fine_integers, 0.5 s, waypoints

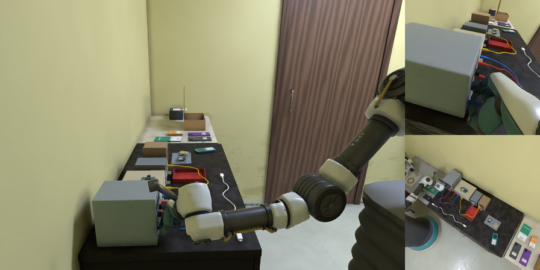R 615 -309 38, 46 -10 -88, -21 -98 0, 0, tips 14 36 106, 19 56 109, 7 45 63, -10 43 56, -22 42 51. Base. Camera 624 378 538, -18 -94 -30, -98 18 1
61488,-30916,3754,29826,-3147,7496,0,1410,3573,10551,1898,5639,10888,662,4469,6262,-997,4283,5630,-2195,4210,5085,0,0,0

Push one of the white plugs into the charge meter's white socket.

59673,-31358,5293,29842,-3138,7435,1027,1721,2911,10613,1760,6479,10755,663,4365,7174,-987,3861,6234,-2084,3979,5766,22,-5,1
